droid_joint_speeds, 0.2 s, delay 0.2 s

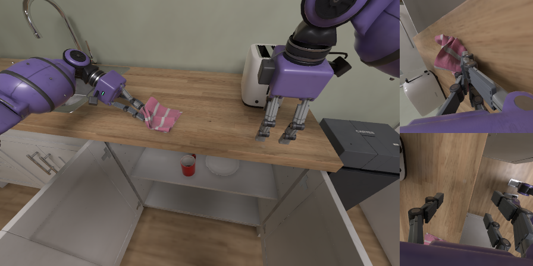R joints 115 71 -57 118 95 -100 -15, 542 -110 1038, 18 0 -98, -98 0 -18, 95. L joints 74 75 -29 67 124 -90 8, 653 306 941, 1 -75 -67, -1 67 -75, 0. Torso joints 354. Camera 206 14 1283, 72 12 -68, 17 -99 0

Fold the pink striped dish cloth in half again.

[0.00, 0.00, 0.00, 0.00, 0.00, 0.00, 0.00, 0.26, 0.00, 0.00, 0.00, 0.00, 0.00, 0.00, 0.00, 0.84, 0.000]
